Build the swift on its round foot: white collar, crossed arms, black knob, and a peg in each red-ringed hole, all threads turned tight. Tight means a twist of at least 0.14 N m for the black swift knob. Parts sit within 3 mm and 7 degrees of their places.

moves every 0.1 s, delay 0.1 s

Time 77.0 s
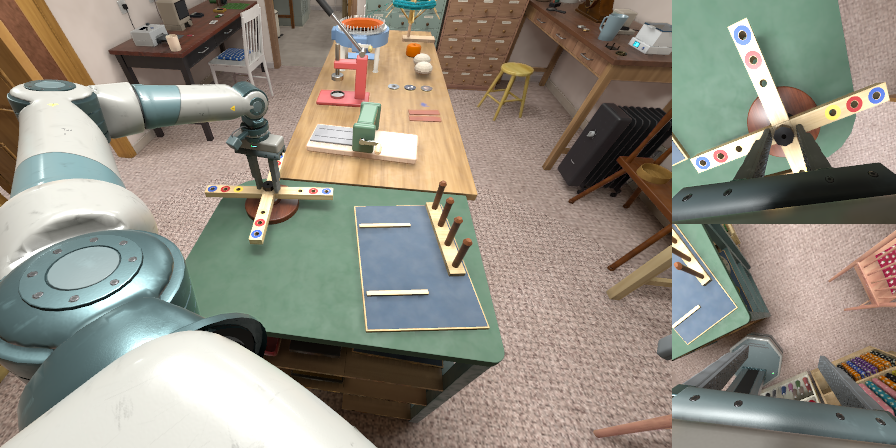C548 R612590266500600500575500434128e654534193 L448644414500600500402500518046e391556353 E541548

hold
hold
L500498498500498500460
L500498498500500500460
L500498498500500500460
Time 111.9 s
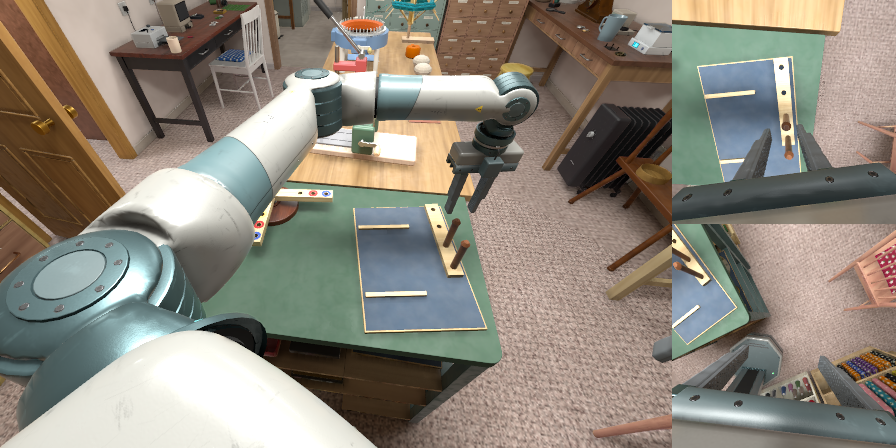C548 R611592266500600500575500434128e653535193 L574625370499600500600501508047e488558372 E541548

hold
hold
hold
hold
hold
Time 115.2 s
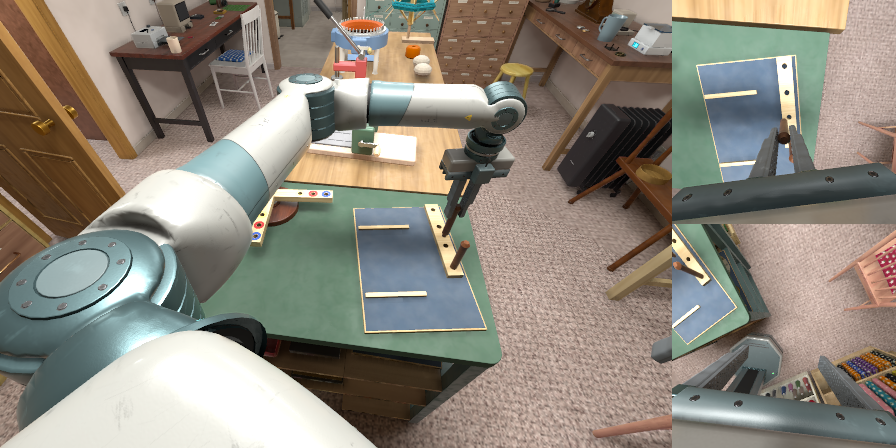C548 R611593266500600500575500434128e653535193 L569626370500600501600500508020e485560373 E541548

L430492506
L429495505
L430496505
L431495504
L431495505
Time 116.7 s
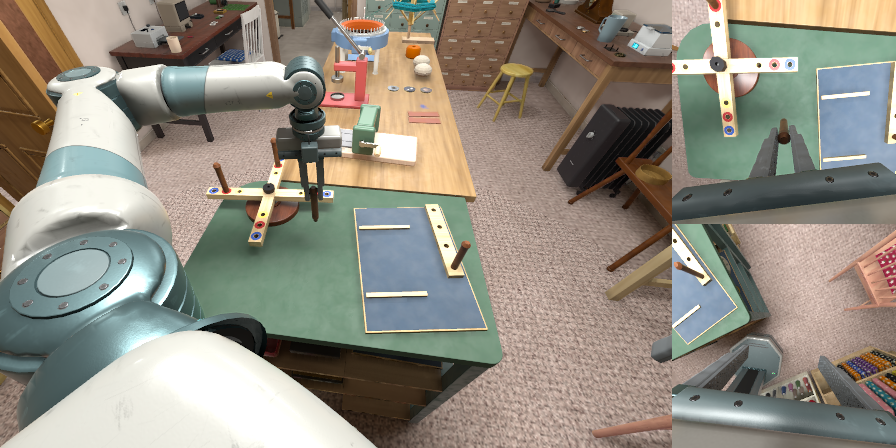C548 R612592266500600500575500434128e654535193 L483619377500600500600500508020e402554361 E541548

L431495505
L432495504
L435501504
L442507503
L459515502
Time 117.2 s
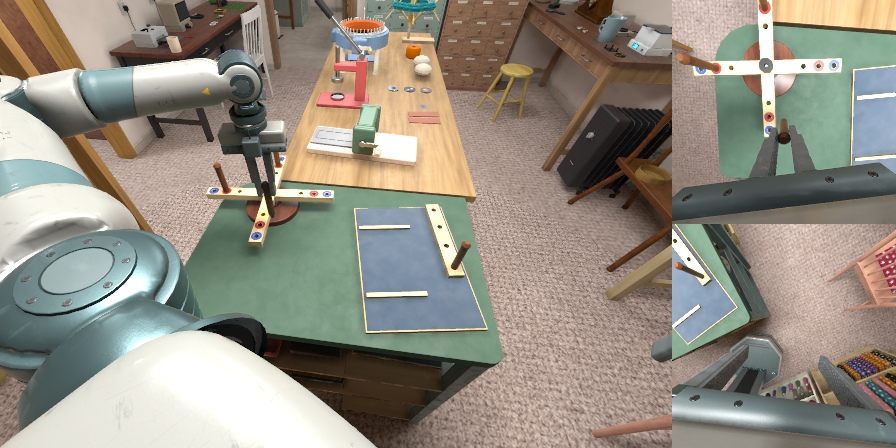C548 R612592266500600500575500434128e654535193 L455618380500600500600500508020e380551343 E541548

L478518500
L493514499
hold
hold
hold
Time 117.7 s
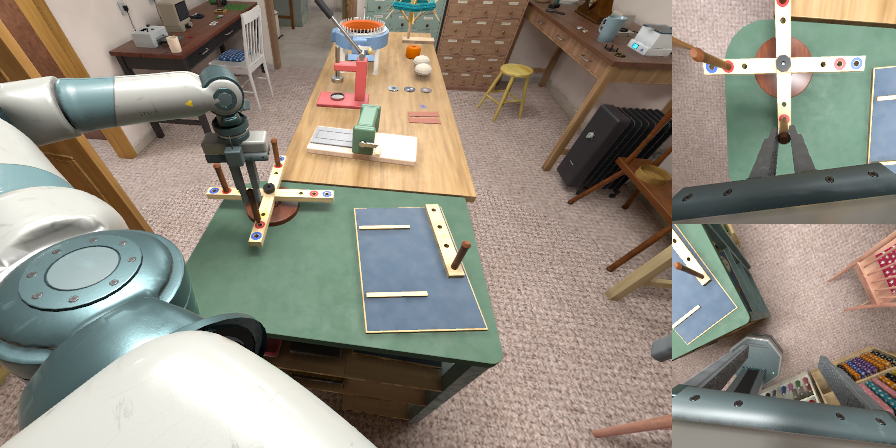C548 R612592266500600500575500434128e654535193 L447624380500600500600500508020e374550336 E541548

hold
hold
hold
L502499499
L502499498
hold
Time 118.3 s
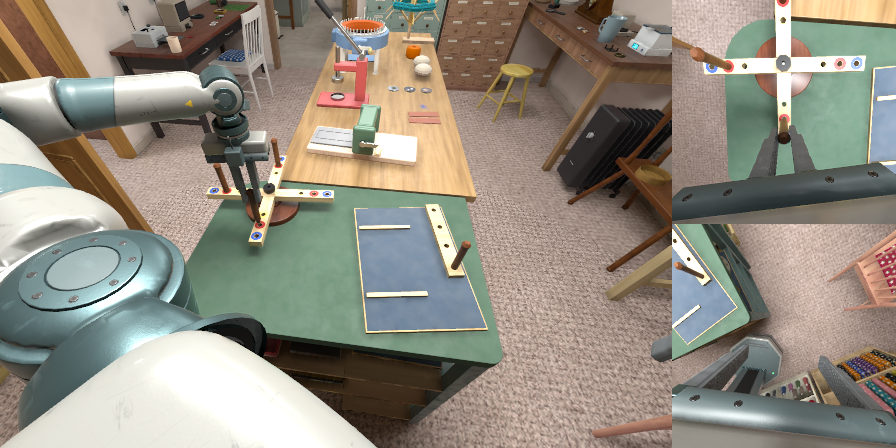C548 R612592266500600500575500434128e654535193 L447624380500600500600500508020e374550336 E541548

hold
hold
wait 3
L500502499500500499500
L499505499
L499508499
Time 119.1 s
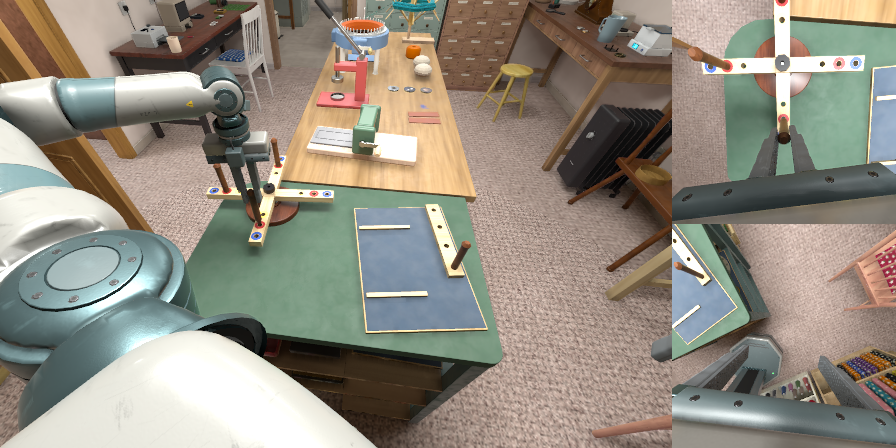C548 R612592266500600500575500434128e654535193 L447624380500600500600500508020e374550337 E541548

L499508499
L500508497503500500500
L500508495505500500500
L500508493507500499500
L500508493507500499500
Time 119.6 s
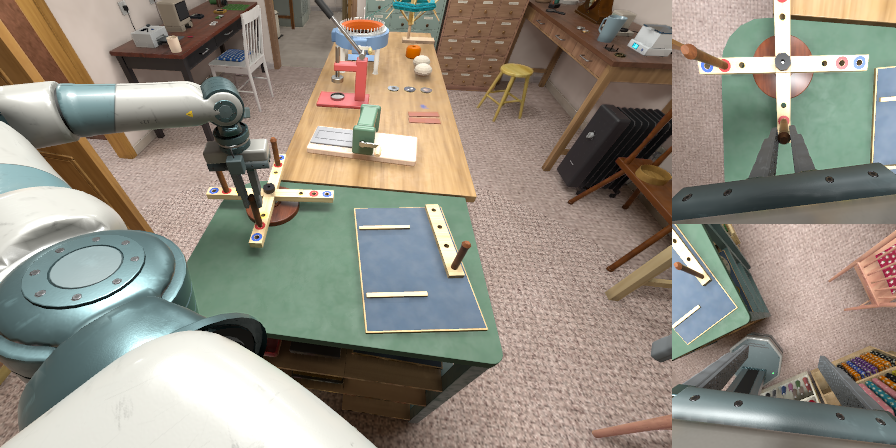C548 R612592266500600500575500434128e654535193 L447628379500600503600499508020e373549336 E541548

L500509494505500499500
L500511496503500500500
L500512498e500504502
L500513498
L499511499
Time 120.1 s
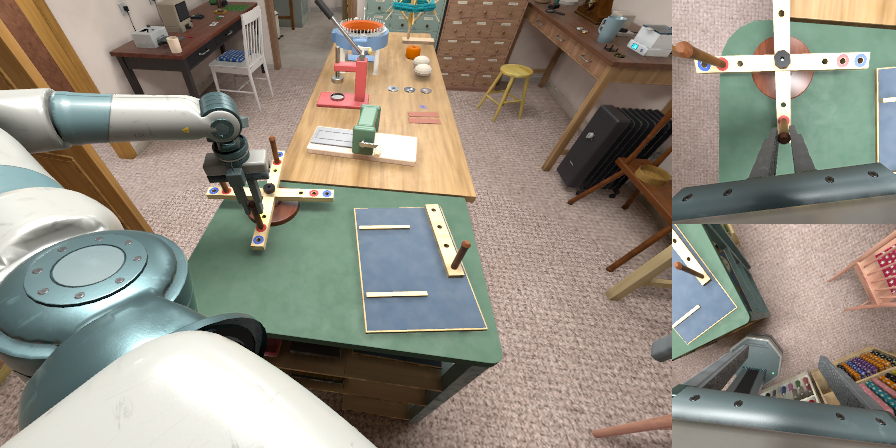C548 R612592266500600500575500434128e654535194 L447632378501600509600498508020e371549334 E541548

L499507499
hold
L499504499500500500500
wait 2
L499500500499500500500
L499495501497500500500
L499491504493500500500
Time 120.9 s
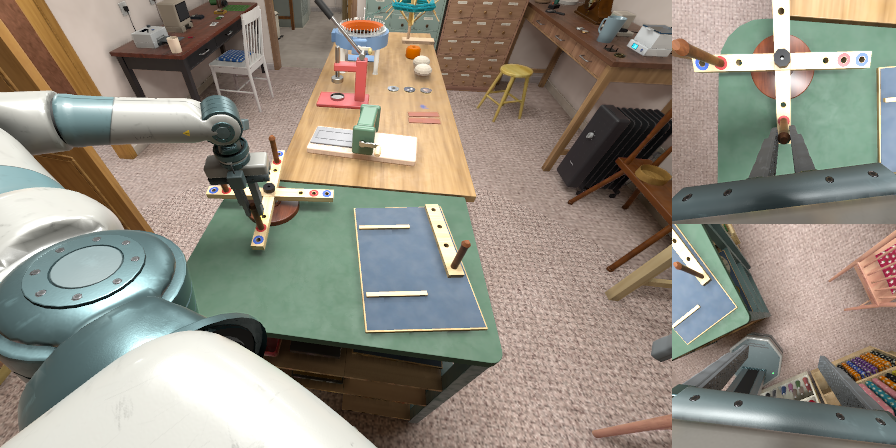C548 R612592267500600500575500434128e654535194 L447633378501600510600498508020e371549334 E541548

L500487507490500501500
L500486507490500501500
L501488505492500501500
L501492502
hold
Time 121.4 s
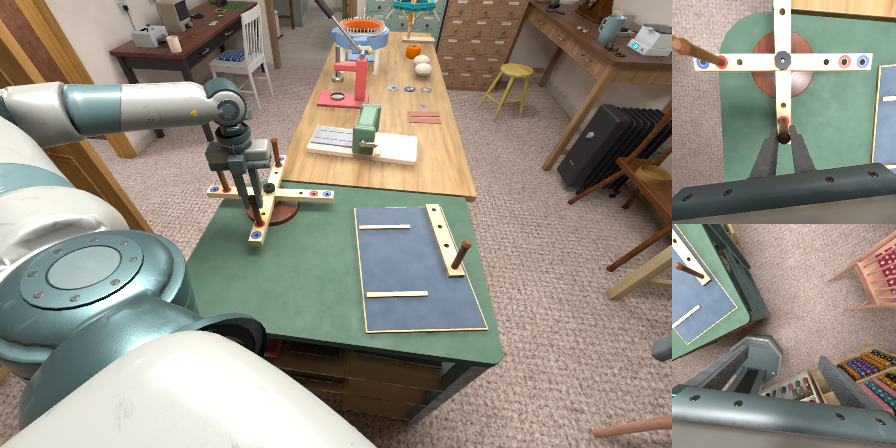C548 R612592266500600500575500434128e654535193 L447629380501600497600500509020e375550337 E541548

hold
hold
hold
hold
L500502497502500500500
L500504496504500500526
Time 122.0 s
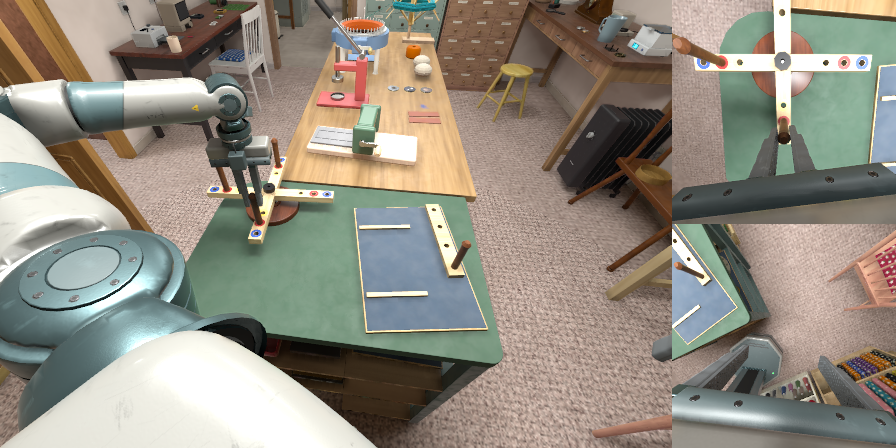C548 R612592266500600500575500434128e654535193 L447628381500600496600500509020e375550338 E541548

L500504496
hold
hold
L499498499
L499491499
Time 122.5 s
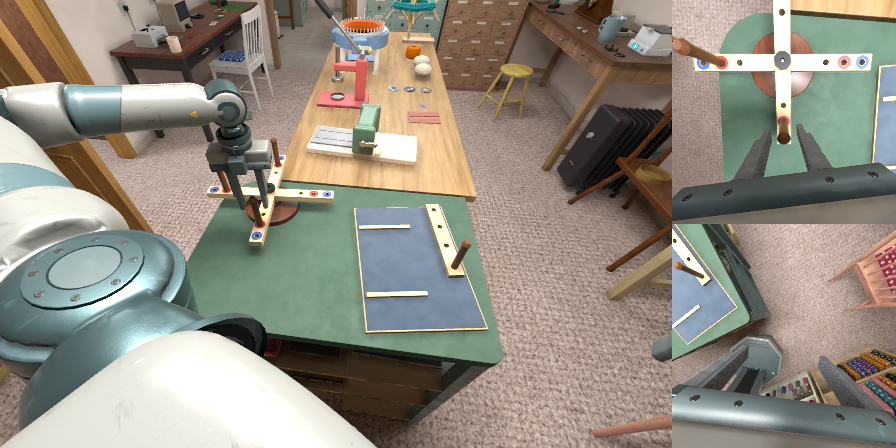C548 R612592266500600500575500434128e654535193 L447630380500600499600500508046e374550337 E541548

L500480498
L505463497
L512453495
L531459492
L549475488
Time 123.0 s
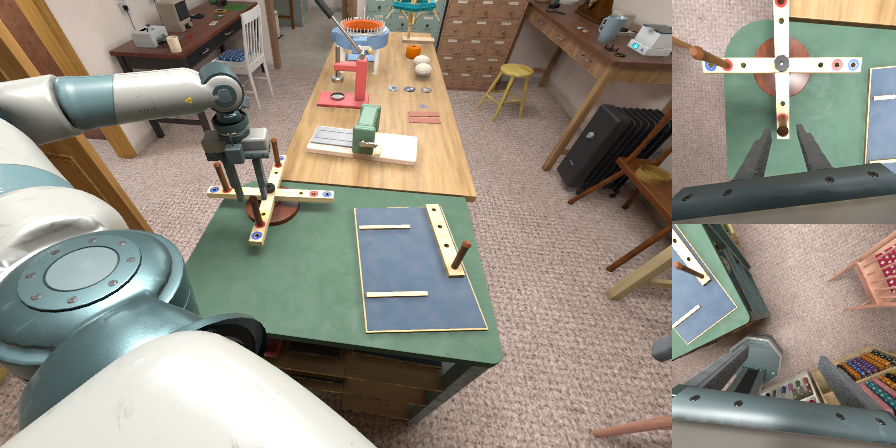C548 R612592266500600500575500434128e654535193 L448620380501600500600500509046e374550337 E541548

L563491485
L569499484
Re500500501 L570502483e552506544
L569503483e556504543
L569502483
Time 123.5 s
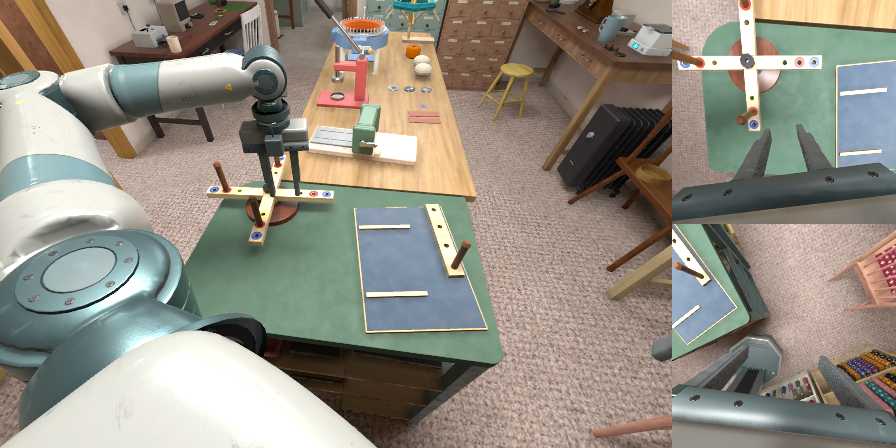C548 R612592266500600500575500434128e654535193 L469614375500600499600500509046e390553353 E541548

L569503483
L569503483
L569503484
L569503484501500499500
L569503483e572503522
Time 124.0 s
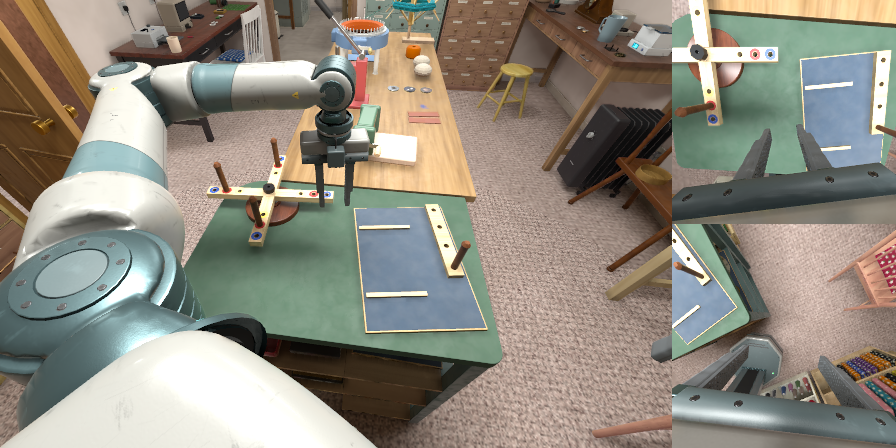C548 R612592266500600500575500434128e654535193 L498616369500600499600500509046e417555368 E541548

L569503483
L569502483
L569502484
L569503484
L569503484
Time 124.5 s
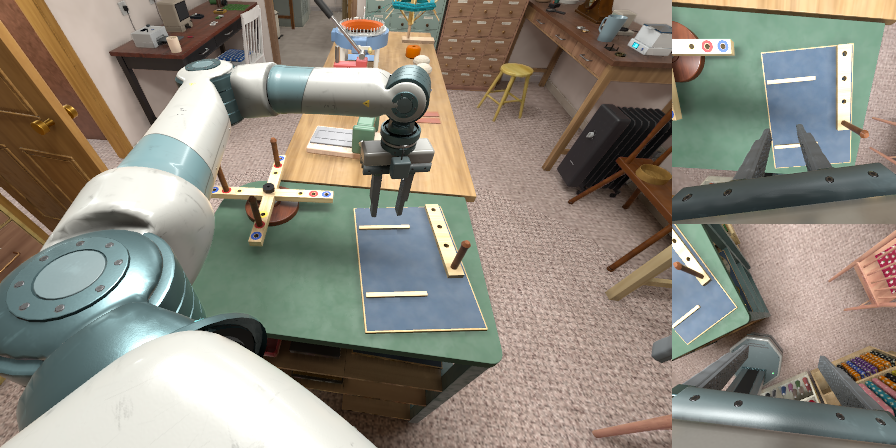C548 R612592266500600500575500434128e654535193 L528618363500600500600500509046e447556376 E541548

L569503483
L568503483
L567504484
L564509485
L557515487
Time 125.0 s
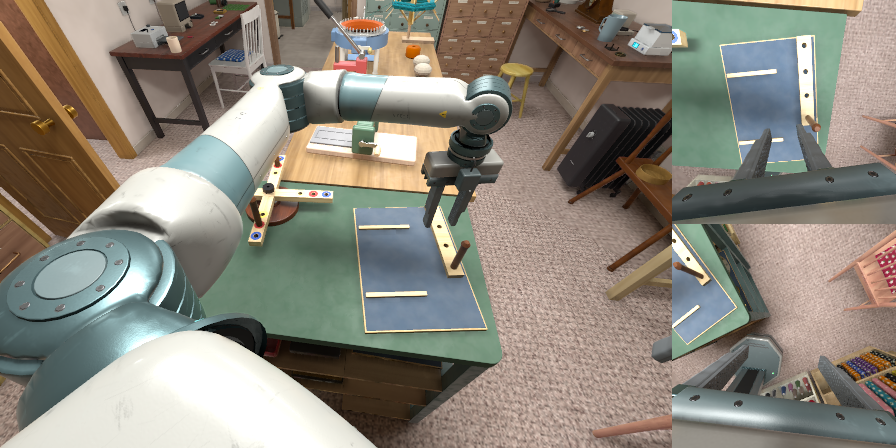C548 R612592266500600500575500434128e653535193 L560620356500600500600500509046e477558375 E541548

L539520490
L521522495
L506516499
hold
L498501500500500500500
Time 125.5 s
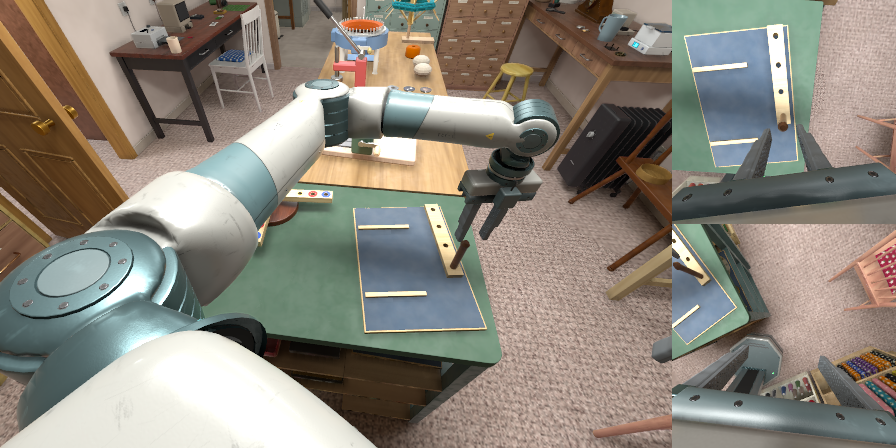C548 R611592266500600500575500434128e653535193 L576627352500600500600500509046e492562370 E541548

hold
hold
hold
hold
L498499500
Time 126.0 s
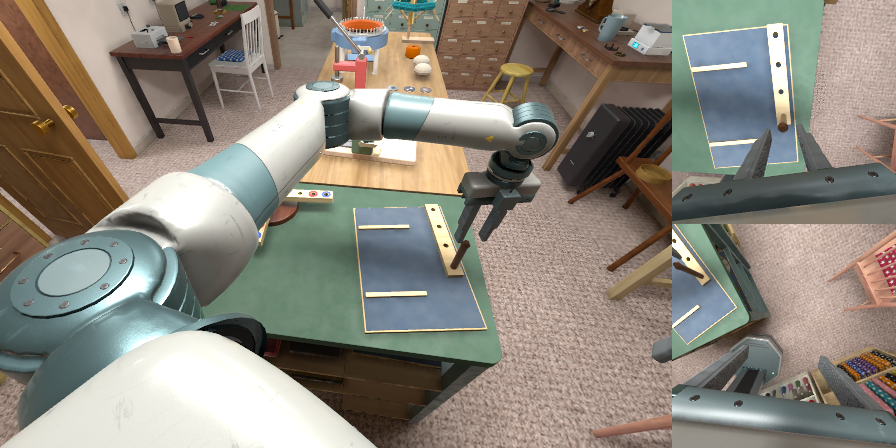C548 R612592266500600500575500434128e653535193 L576628352500600500600500509046e493563370 E541548

L497500501
L497500501
hold
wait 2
L498504500
L498510500
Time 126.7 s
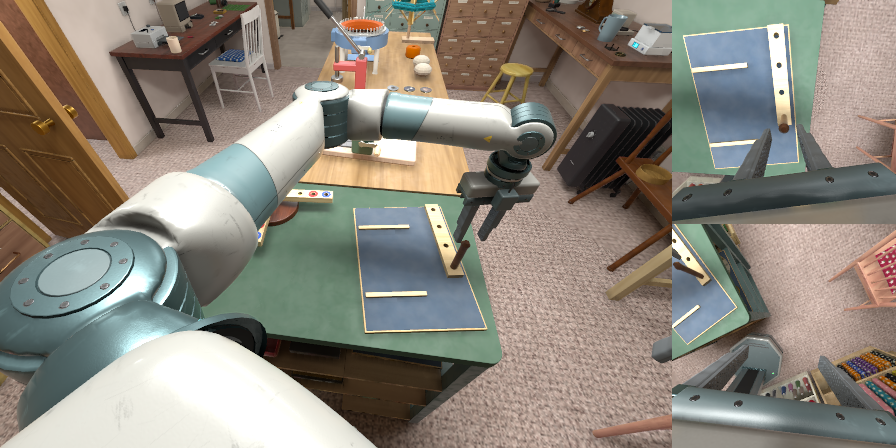C548 R612592266500600500575500434128e653535193 L575628352500600500600500509046e492563370 E541548

L498520500
L499527499
L499527499
L499522499
L499513500
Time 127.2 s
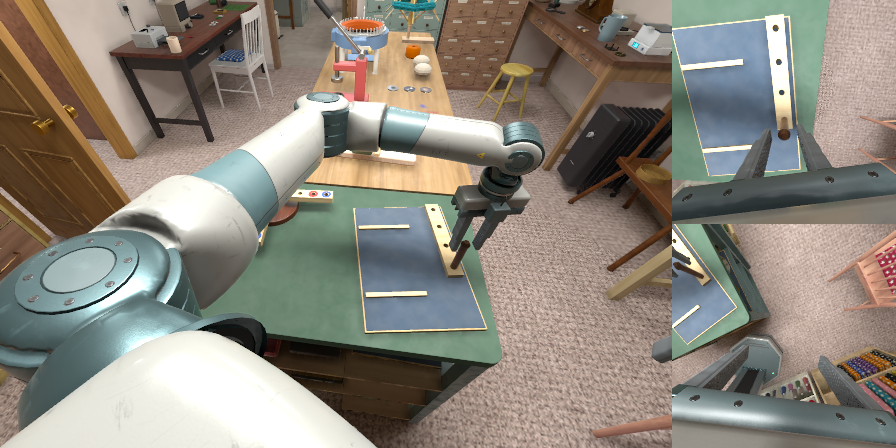C548 R612592266500600500575500434128e653535193 L575637352500600500600500509046e492567370 E541548

hold
hold
L498499499500500500460
L498499499500500500460
L499499499500500500461
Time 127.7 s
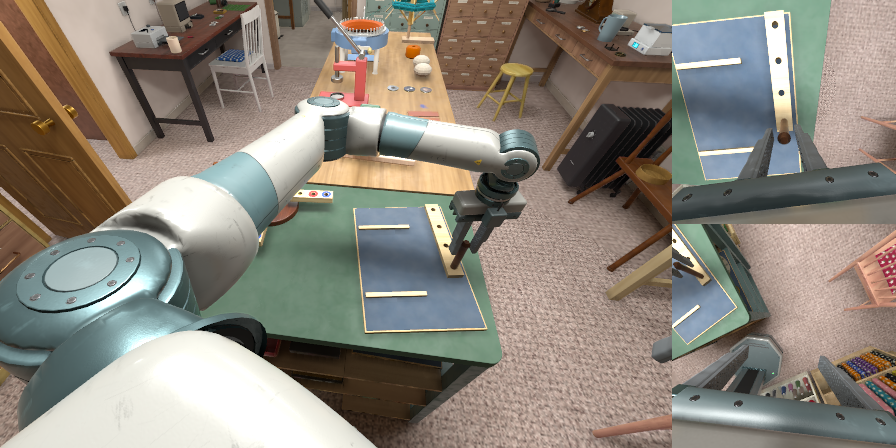C548 R612592266500600500575500434128e653535193 L575640353500600500600500509039e492569369 E541548

L499499500
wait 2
L499490500
L498480500
L493463503
L485454508
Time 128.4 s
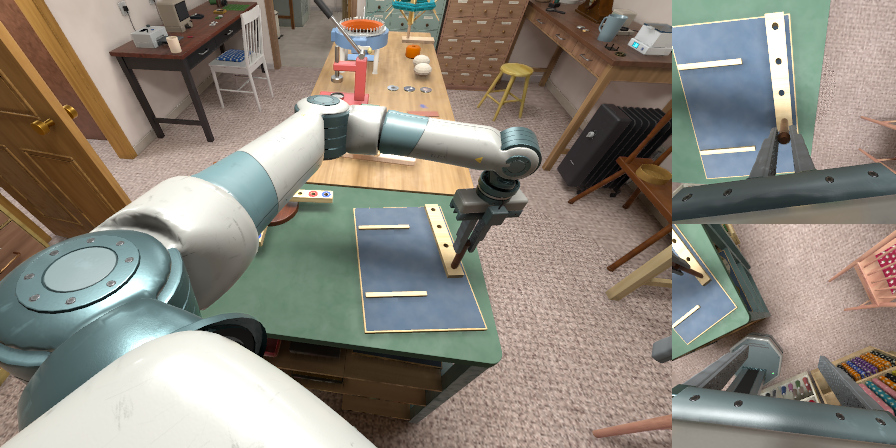C548 R612592266500600500575500434128e653535193 L575637353500600500600500509021e492568369 E541548

L469458519e470475512
L453472528
L442486536500500500500
L438492538
L438494538
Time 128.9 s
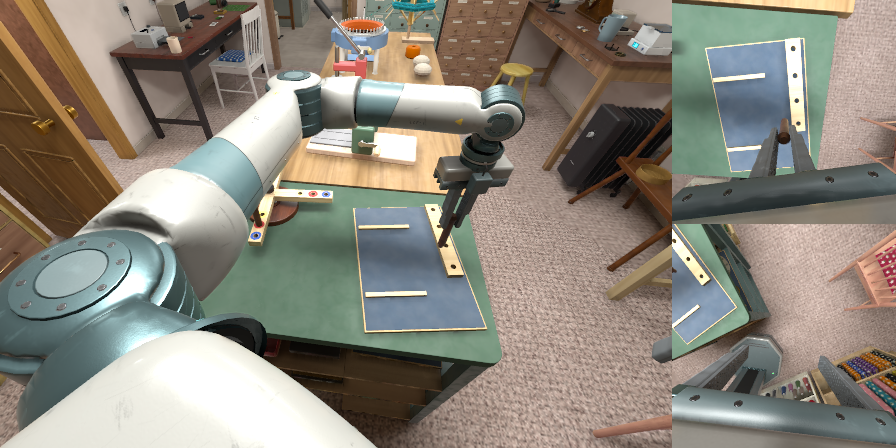C548 R611592266500600500575500434128e653535193 L562623361500600500600500509021e478559374 E541548

L439494538
L439494537
L439493538
L439494537
L439493538e445493494
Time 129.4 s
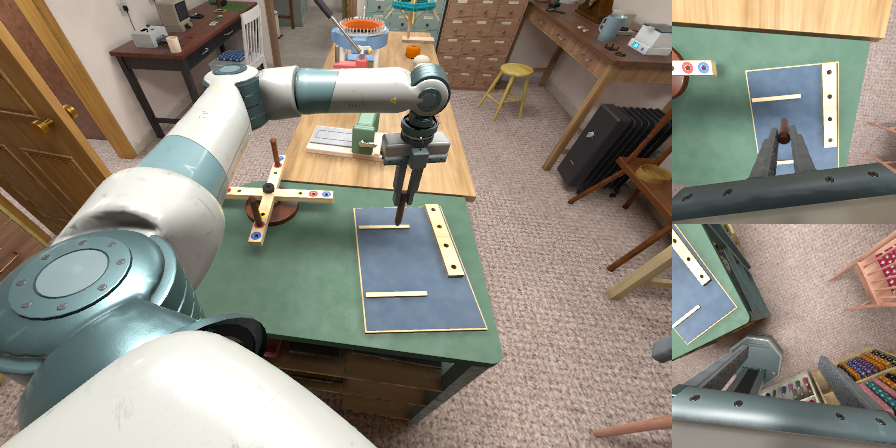C548 R612592266500600500575500434128e653535193 L537621377500600500600500508021e451558376 E541548

L439494538e448493492
L439493538e450494490
L439494537e455496489
L439494537e458497488
L439494537e460496487
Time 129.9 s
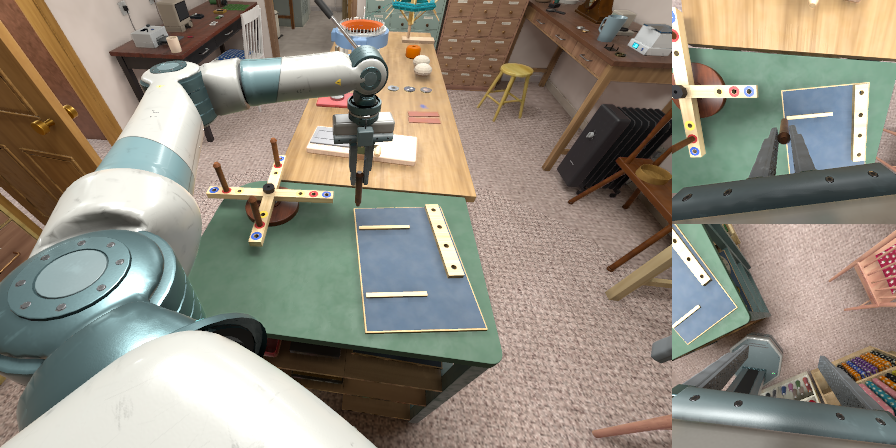C548 R612592266500600500575500434128e654535193 L514619392500600500600500508021e428556372 E541548

L440494537e464496487
L442498536e468498487
L447505532e474499489
L463514522
L480518512
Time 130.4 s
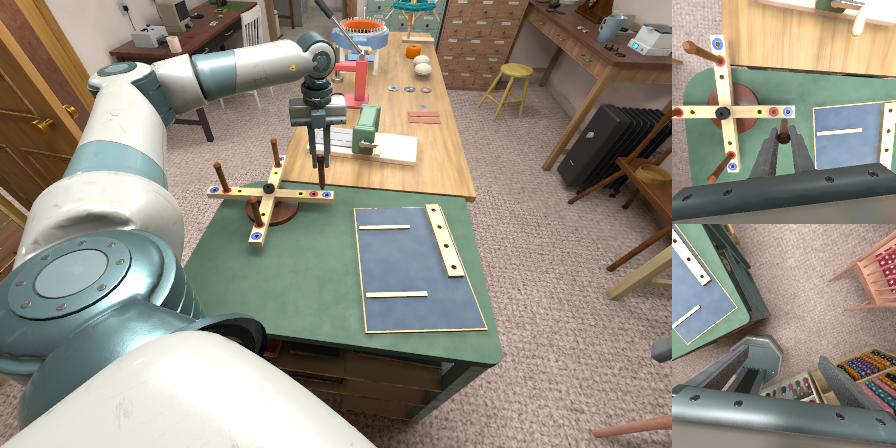C548 R612592266500600500575500434128e654535193 L489618408500600500600500508021e412554366 E541548

L493514504
L499507500
hold
L500499498
hold
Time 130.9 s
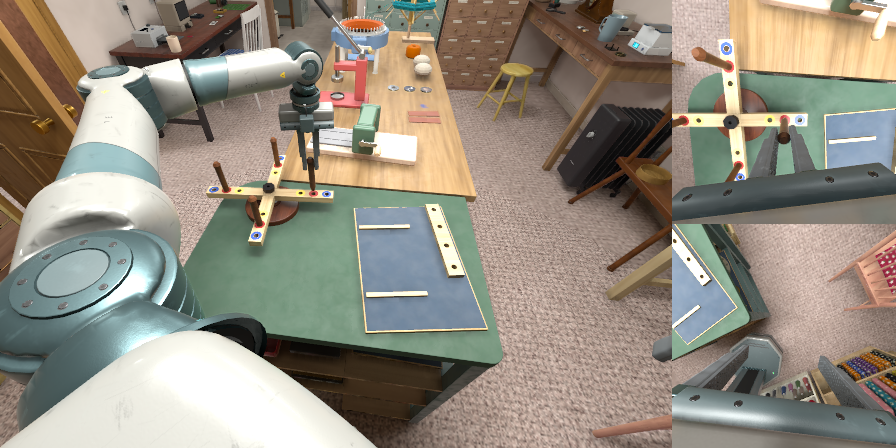C548 R612592266500600500575500434128e654535193 L481623412500600500600500508021e410555365 E541548

hold
hold
hold
L502498498
hold
hold
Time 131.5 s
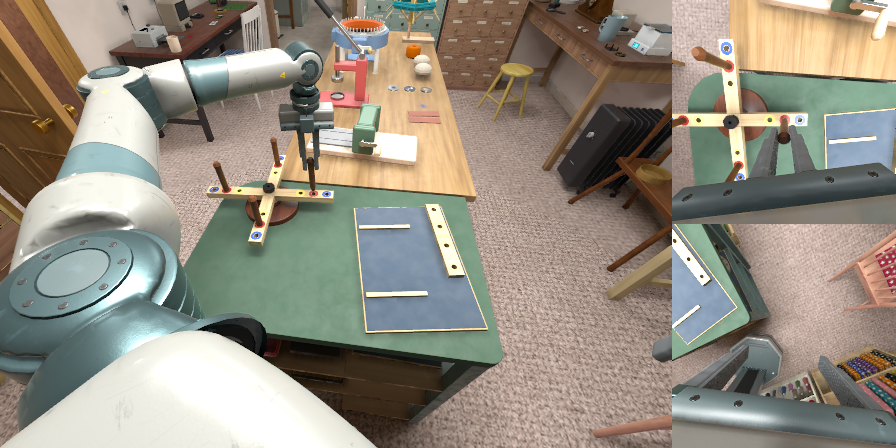C548 R612592266500600500575500434128e654535193 L482623412500600500600500509021e410555365 E541548

hold
L500499498
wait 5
L500502498
L500506497
L500509497
L500509498500500501500
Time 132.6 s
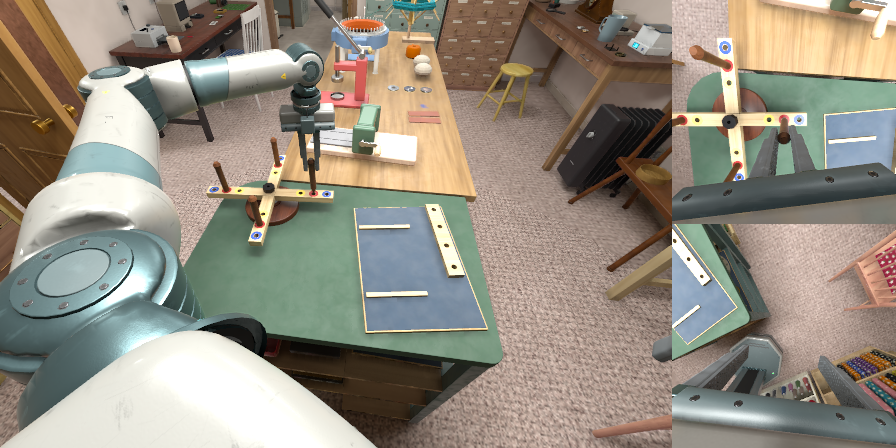C548 R612592266500600500575500434128e654535193 L482624412500600500600500509021e410555365 E541548

L501508499500500503500
L503507499500500505500
L505507498500500507500
L506508498500500507500
L505510498501500505500
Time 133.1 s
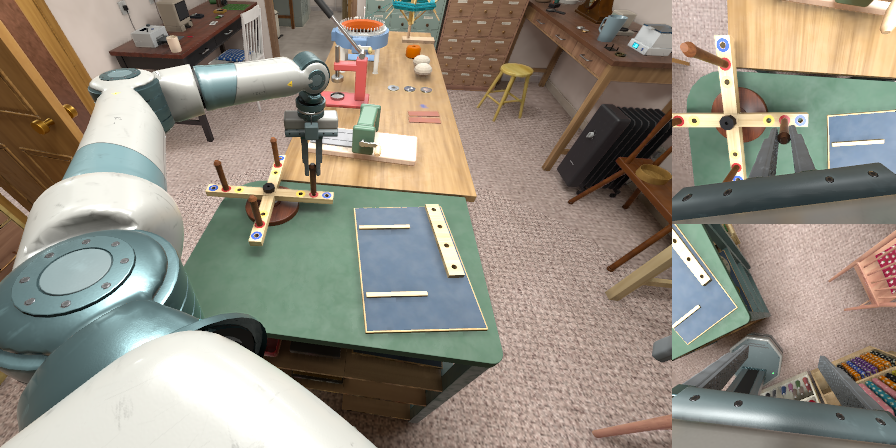C548 R612592266500600500575500434128e654535193 L483628412495600500600505509021e413557367 E541548

L503511498501500503500
L501513498
L500513498
L500511499
hold
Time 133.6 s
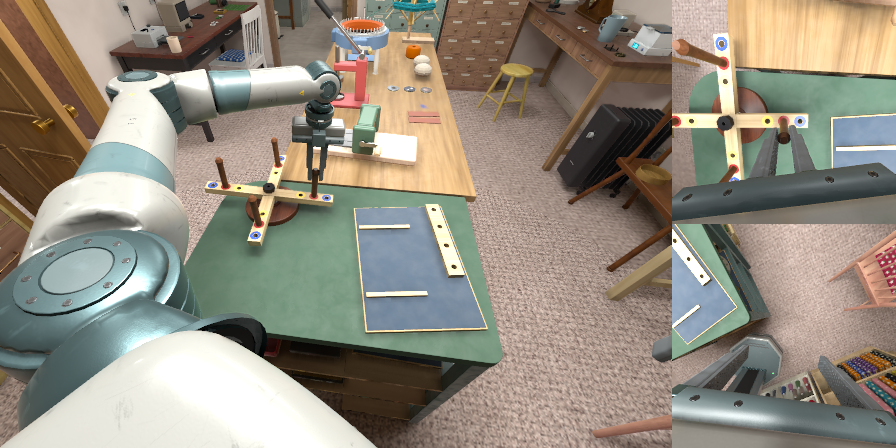C548 R612592266500600500575500434128e654535193 L484632412489599501599511509021e417558369 E541548

L499506499
hold
hold
L498501499499500499500
L496497499499500497500
L494492499499500493500
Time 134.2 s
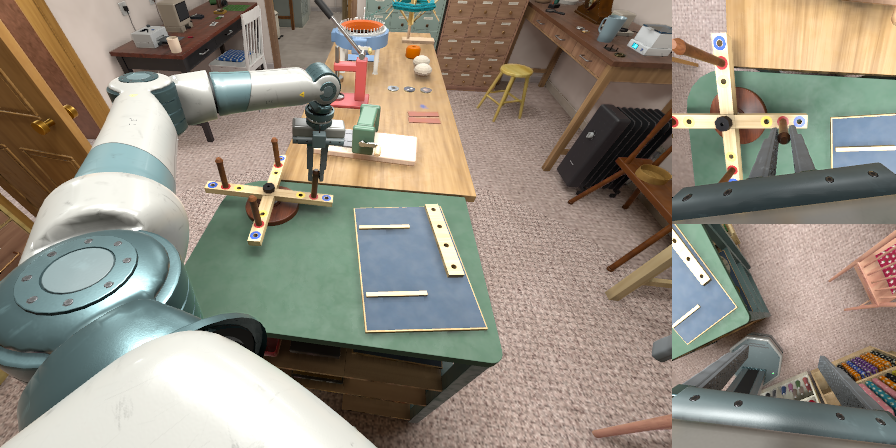C548 R612592266500600500575500434128e654535193 L484633412490600501599510509021e417558369 E541548

L491488499499500490500
L491486499500500490500
L492487499500500492500
L495491499
L498495499
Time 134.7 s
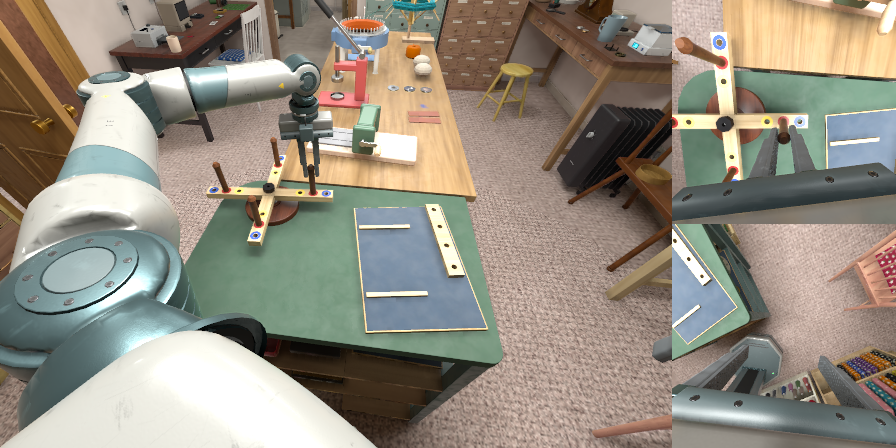C548 R612592266500600500575500434128e654535193 L482629412502600500600498509021e409557365 E541548

hold
hold
hold
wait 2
L501501500500500502500
L502504501500500504526
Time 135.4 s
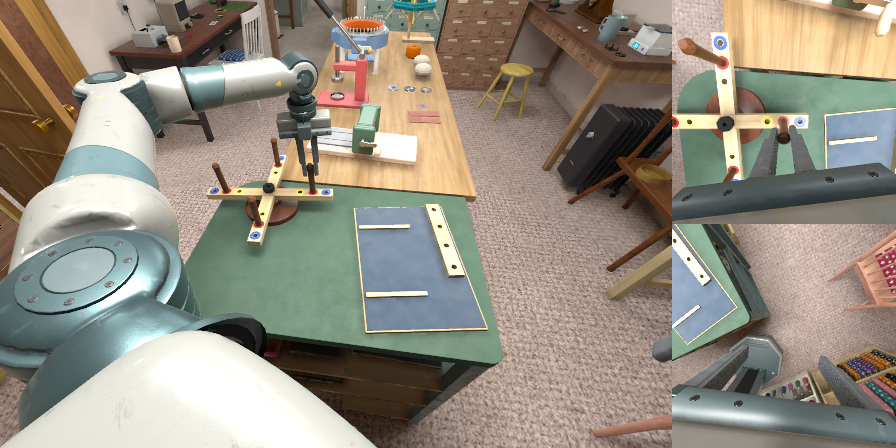C548 R612592266500600500575500434128e654535193 L481628412504600500600496509021e408557364 E541548

L502504501500500505500
L502502501
hold
L500498499
L500492498
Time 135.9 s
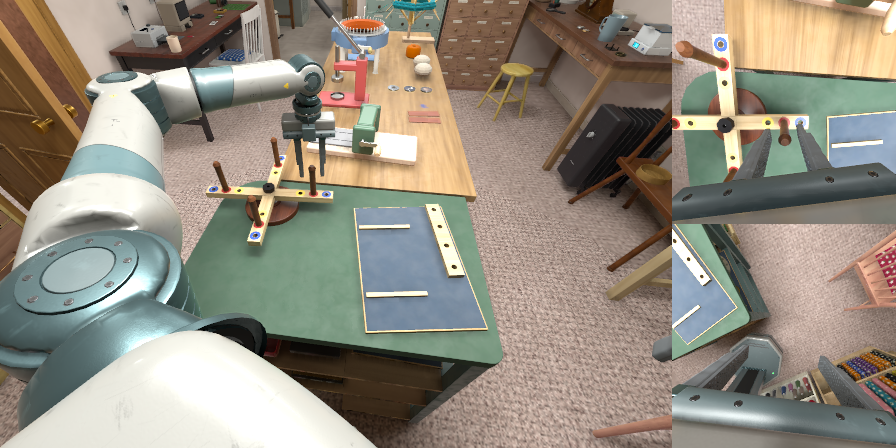C548 R612592266500600500575500434128e654535193 L482630413499600499600501509047e411557366 E541548

L500484498
L500468498
L500455497
L498445491
L497443482
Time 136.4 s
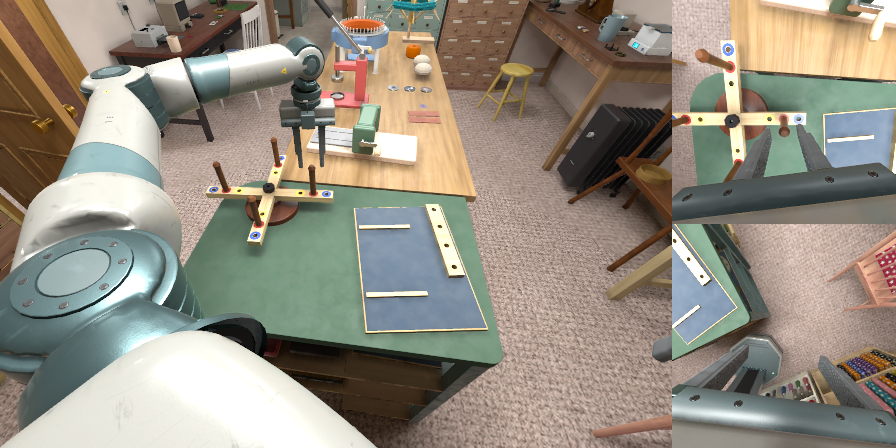C548 R612592266500600500575500434128e654535193 L482619412499600500600501509047e411555366 E541548

L494449470
L493459462
L494471464e486490492
L495481472
L498489484
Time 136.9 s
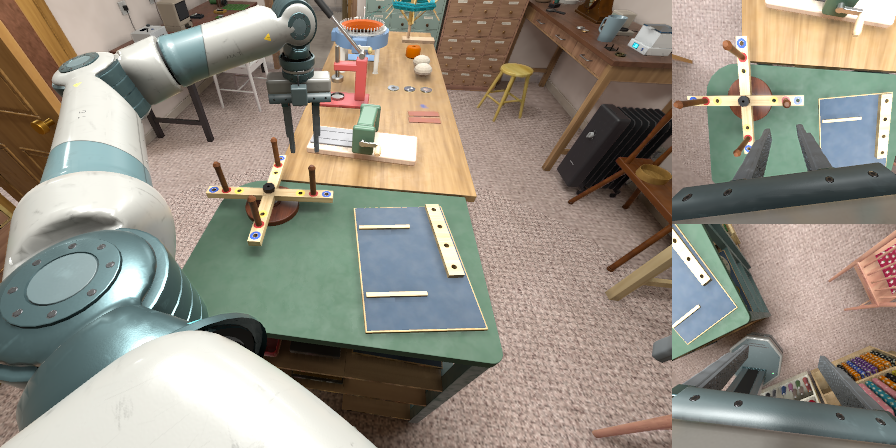C548 R612592266500600500575500434128e654535193 L480602402499600500600501509047e405550363 E541548

L499496492
hold
hold
hold
hold
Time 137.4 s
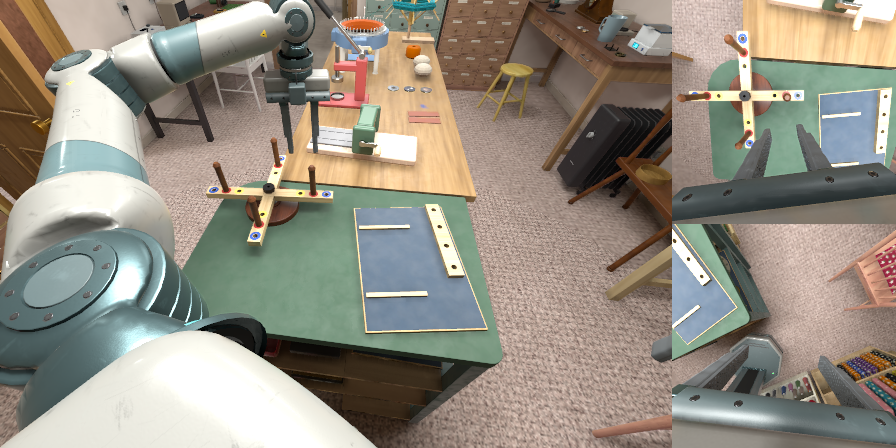C548 R612592266500600500575500434128e654535193 L479600398499600500600501509047e404549362 E541548

hold
hold
hold
hold
hold
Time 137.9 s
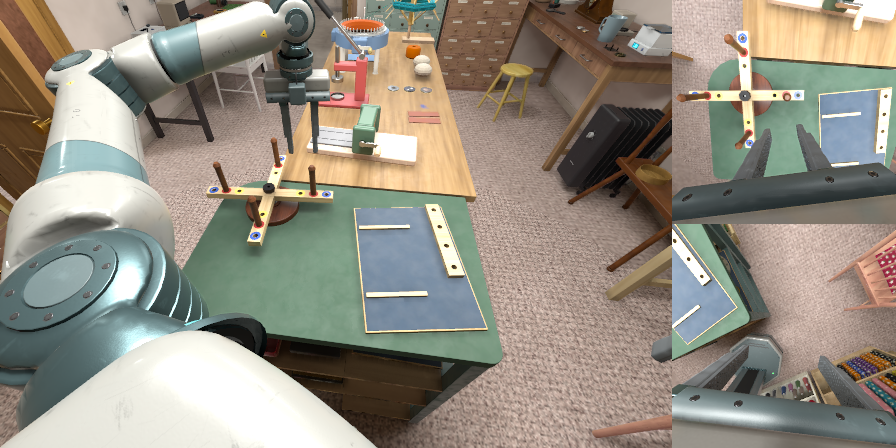C548 R612592266500600500575500434128e654535193 L479600398499600499600501509047e404549362 E541548

done
